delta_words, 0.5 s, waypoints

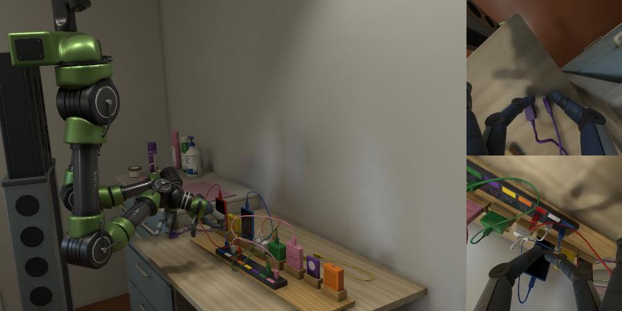R -76 610 1575, 54 76 35, -81 36 46, 49, tips 0 -11 146, 12 103 128, -12 7 147. L -294 728 1874, -22 97 -6, 22 11 97, 63, tips 0 18 146, 12 -103 128, -12 -21 147. Base. Camera 748, -1 23 97, 100 5 0

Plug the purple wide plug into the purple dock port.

R right 0 tipaway 0 open 1t500500500i500500500m500500500 L down 2 near 1 tipaway 0 open 6t500506499i500500500m500500500 B500500500
